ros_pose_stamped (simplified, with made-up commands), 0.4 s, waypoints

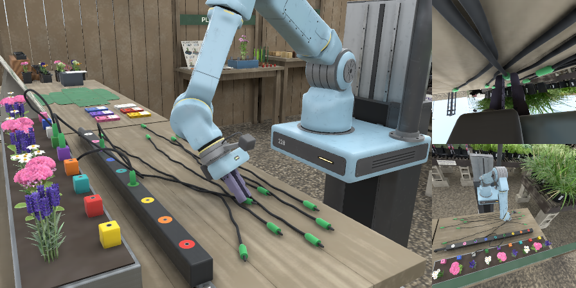R 496 212 19, -30 53 -79, -86 -51 -1, 11. Base. Camera 886 799 352, -47 -83 -30, -87 49 0
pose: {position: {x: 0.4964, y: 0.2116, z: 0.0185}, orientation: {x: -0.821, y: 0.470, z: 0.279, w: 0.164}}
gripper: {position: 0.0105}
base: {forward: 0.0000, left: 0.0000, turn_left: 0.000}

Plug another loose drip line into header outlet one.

pose: {position: {x: 0.4964, y: 0.2116, z: 0.0245}, orientation: {x: -0.822, y: 0.470, z: 0.278, w: 0.164}}
gripper: {position: 0.0001}
